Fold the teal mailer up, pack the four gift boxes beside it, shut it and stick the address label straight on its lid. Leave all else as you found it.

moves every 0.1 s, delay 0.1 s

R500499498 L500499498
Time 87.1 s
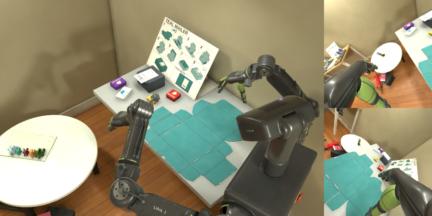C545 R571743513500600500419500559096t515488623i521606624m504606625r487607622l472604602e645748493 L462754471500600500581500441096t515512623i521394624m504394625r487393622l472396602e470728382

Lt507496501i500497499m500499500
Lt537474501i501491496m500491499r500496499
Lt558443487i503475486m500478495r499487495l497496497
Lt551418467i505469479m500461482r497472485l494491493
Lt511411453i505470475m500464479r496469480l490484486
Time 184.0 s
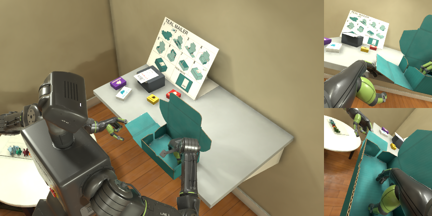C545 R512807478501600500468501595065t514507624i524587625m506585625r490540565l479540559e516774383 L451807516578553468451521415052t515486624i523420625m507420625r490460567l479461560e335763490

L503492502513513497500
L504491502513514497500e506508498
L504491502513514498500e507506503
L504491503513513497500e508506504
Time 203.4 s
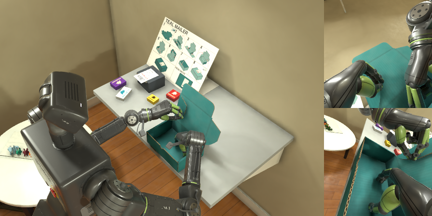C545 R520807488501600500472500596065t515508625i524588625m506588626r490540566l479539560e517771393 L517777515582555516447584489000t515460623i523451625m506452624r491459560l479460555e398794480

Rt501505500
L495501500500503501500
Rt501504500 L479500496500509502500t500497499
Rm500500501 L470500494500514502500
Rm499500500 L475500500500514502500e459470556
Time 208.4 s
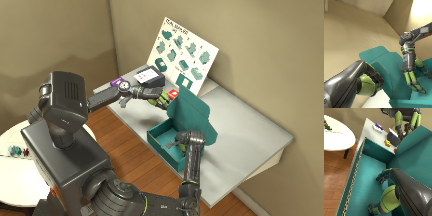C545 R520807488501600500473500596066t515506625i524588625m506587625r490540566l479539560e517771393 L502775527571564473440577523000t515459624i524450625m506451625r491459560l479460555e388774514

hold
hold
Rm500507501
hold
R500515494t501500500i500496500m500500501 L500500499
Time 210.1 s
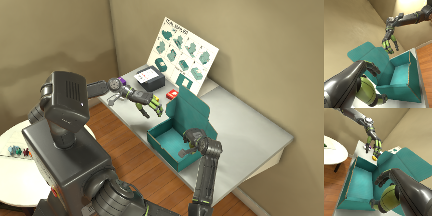C545 R527780472491595529470470591038t515518624i524571625m506572625r490540566l479539560e522770373 L485779519550584480422554531057t515490625i524417625m506417625r490460566l479461560e372761521

R515499478513498505500t500505500i500496500m500495500 L497502485503498510500
R514501488510498505500t500505500i500496500m500495500 L510501482504498514500
R513502493508497504500t499505500i500496500m500495500 L518500480505497515500
R512502494508497503500t499505500i500496500m500495500 L520500479505497516500
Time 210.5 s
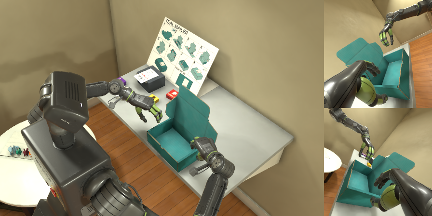C545 R533779465483587546470451582027t516524625i524566625m506566625r490540566l479539560e517773362 L485781512535593486413538531057t515490625i524417625m506417625r490460566l479461560e372757524

R512502494508498503500t500505500i500496500m500495500 L519499478505497516500
R511501493508498503500t500505500i500495500m500495500 L519499479506496516500
R511501493508497503500t500505500i500495500m500495500 L522503479506496515500
R512502494508497504500t500505500i500495500m500494500 L526508479505497515500
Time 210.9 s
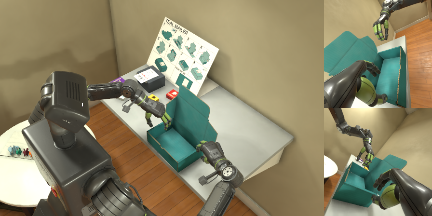C545 R538779462477580555470440574015t515530625i524560625m506560626r490540566l479539560e515775362 L493782503512599496405513528057t515490625i524417625m506417625r490460566l479461560e390757527

R514501497508497504500t500505500i500495500m500494500 L529519484504498511500
R517500499508498503500t500505500i500495500m500494500 L530529490502499505500
R519499502507498502500t500505500i500495500m500495500 L521536496
R520498506504499501500t500505500i500495500 L509537499
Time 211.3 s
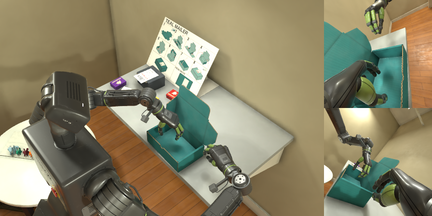C545 R546780462471572564470430565003t515536625i524554626m506553626r490540566l479539560e515776366 L506792497499600500403499526057t515490625i524417625m506417625r490460566l479461560e410759523

R519497511502499501500t500505500 L502533501
R518496512t500504500i500499500 L499526501
R519496513t500508498i499496499m500497498r500500499 L499520500
R519496512t501513495i498493497m499494496r500500497l501501498 L499515500
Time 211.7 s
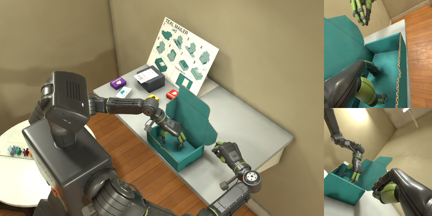C545 R555779466469569566471428562000t515540625i524551626m506551626r490540566l479539560e520772375 L507806498499600500403499526057t515490625i524417625m506417625r490460566l479461560e411764519

R512497508t501514494m499493496l501500497 L497512500
Rt500506498i499497499m500497499r500500497l501501497
Rt500502499i499499499m500499499r500500497l500500497 Lt500499500i500497501
R500500501i499498499m500499499r500500497 Li500496501m500498501
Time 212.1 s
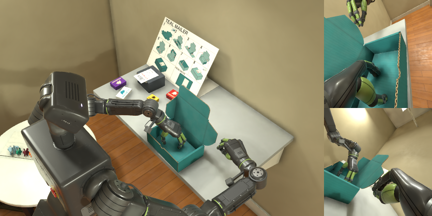C545 R559778468469569566470428562000t515542624i524550626m506550625r490540563l479539557e523767382 L508806497501600500403501526056t515490624i524419625m506418625r490460566l479461560e411765518

Rr500501498l500501498
R499499501l500501499 Li500495500
R497499512 L497513500t500498500i500494500m500498501
R494500525
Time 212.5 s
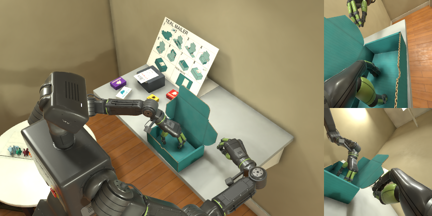C545 R559778469470569565470428563000t515541624i523550625m506550625r490541560l479540554e523767382 L508806497501600500403501526057t515490624i524420625m506418625r490460566l479461560e411765518

R492500533499499500500 Li500493500
R493500532 L496514501t500497500m500497501
R490498512500502500500 Li500492500
R486496485500504500500
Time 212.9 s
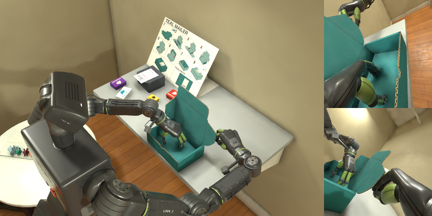C545 R556778482469570565470428563000t515541624i523550625m506550625r490541560l479540554e523765392 L508806497501600500403501526058t515491624i524417625m507418625r490460566l479461560e411765518

R479496475500508500500 Lt499496501
R472495481501512500500 Lm500497502
R469496491503515501500e472528459 Li500495501m500496502
R470497499505516501500l500500501
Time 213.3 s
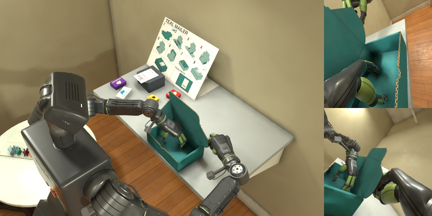C545 R545777474481569570482427566000t515541624i523549625m506550625r490541560l479540554e512779372 L508806497501600500403501526059t515491625i524414625m506418625r490460566l479461560e411765518

R473498504505516501500t501504499 Li500500501m500499501
R477498508505516501500 Lt500492500i500504500m500502500r500499499l500500498
R481499511505516501500t501504499 Lt500487499i500507499m500505499r500500497
R483500513505517501500 Lt501482498i499510499m500507498l501500497
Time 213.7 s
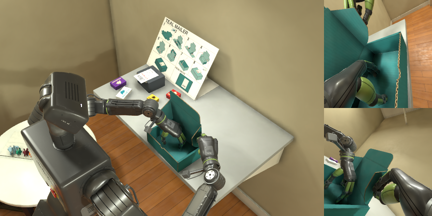C545 R536776476496564577496423564000t514541624i523548624m506550625r490541560l478540555e503785365 L508806497501600500403501526059t515491625i524415626m506419625r490460565l479461559e411765518

R485501515505517500500 Lr500500497
R487501518504517500500 Lt501484499i499509500m500502500r500500497l501499497
R492502522503517500500i501500500 Lt501491499i500507500m500497501r500500497
R497503524502518499500e453514537 Lt500496500i500506500m500496501r500500497l500500498
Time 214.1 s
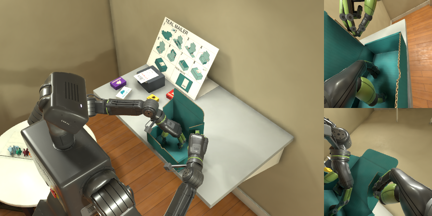C545 R531776483516558580512418557000t515541624i523549625m506550625r490541560l478540555e489792367 L508806497501600500403501526050t515485624i523416625m506425624r490460561l479461556e411765518

R503505525502517499500e458508540 Lt500498500i500504500m500496501r500500497l500500498
R508505525501514499500e467502540 Lt500500501m500497500r500499498l500499498
R512504522500509500500e489498529 Lt500501500i500503500m500497500r499498500l500499500
R514502518i499499500 Lt500502500r499499502l500500502
